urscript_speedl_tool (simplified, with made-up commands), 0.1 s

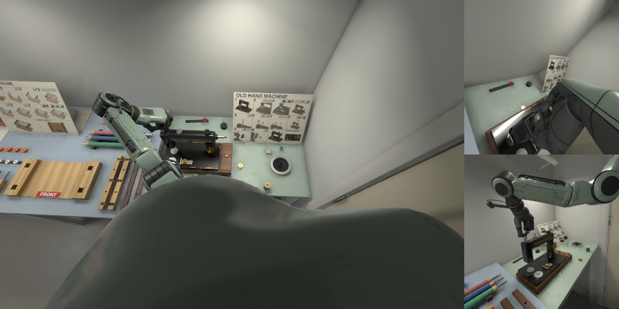R -328 717 518, 0 100 1, 91 -1 42, 9, tips 22 36 129, 24 74 131, 8 54 76, -13 52 67. Base. Camera 982, 0 88 47, 100 0 0

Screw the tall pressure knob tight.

speedl(in_tool([0.000, 0.000, 0.000, 0.00, 0.01, -0.40]), a=5)
rq_move(236)
set_thumb([0.000, -0.015, 0.005])
set_index([0.001, 0.021, 0.006])
set_middle([0.000, 0.000, 0.000])
set_ring([0.000, 0.000, 0.000])
set_base([0.000, 0.000, 0.00])
